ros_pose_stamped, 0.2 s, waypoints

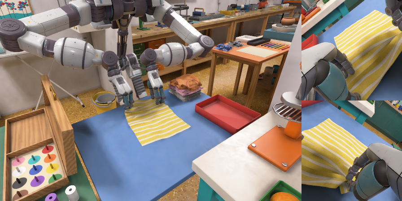R 516 -281 54, -1 0 -100, 100 -6 -1, 0, tips 24 54 149, 32 71 154, 7 66 152. L 508 -89 21, 0 0 -100, -99 11 0, 48, tips 21 -24 153, 30 -92 154, 6 -93 154. Base. Camera 1302 -621 585, -73 46 -51, 55 83 -5
right_pose: {position: {x: 0.5156, y: -0.2810, z: 0.0544}, orientation: {x: -0.728, y: -0.686, z: 0.003, w: 0.005}}
right_gripper: {position: 0.0000}
right_thumb: {thumb_x: 0.0239, thumb_y: 0.0541, thumb_z: 0.1493}
right_index: {index_x: 0.0322, index_y: 0.0712, index_z: 0.1536}
right_middle: {middle_x: 0.0067, middle_y: 0.0658, middle_z: 0.1516}
left_pose: {position: {x: 0.5080, y: -0.0887, z: 0.0205}, orientation: {x: 0.669, y: -0.743, z: -0.002, w: 0.000}}
left_gripper: {position: 0.0479}
left_thumb: {thumb_x: 0.0214, thumb_y: -0.0239, thumb_z: 0.1530}
left_index: {index_x: 0.0297, index_y: -0.0919, index_z: 0.1545}
left_middle: {middle_x: 0.0060, middle_y: -0.0926, middle_z: 0.1539}
base: {forward: 0.0000, left: 0.0000, turn_left: 0.000}

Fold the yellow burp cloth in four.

right_pose: {position: {x: 0.5157, y: -0.2811, z: 0.0541}, orientation: {x: -0.728, y: -0.686, z: 0.003, w: 0.005}}
right_thumb: {thumb_x: 0.0251, thumb_y: 0.0763, thumb_z: 0.1386}
right_index: {index_x: 0.0294, index_y: 0.0510, index_z: 0.1448}
right_middle: {middle_x: 0.0066, middle_y: 0.0607, middle_z: 0.1489}
left_pose: {position: {x: 0.5076, y: -0.0883, z: 0.0185}, orientation: {x: 0.669, y: -0.743, z: -0.002, w: 0.000}}
left_gripper: {position: 0.0077}
left_thumb: {thumb_x: 0.0238, thumb_y: -0.0566, thumb_z: 0.1449}
left_index: {index_x: 0.0297, index_y: -0.0729, index_z: 0.1504}
left_middle: {middle_x: 0.0060, middle_y: -0.0824, middle_z: 0.1514}
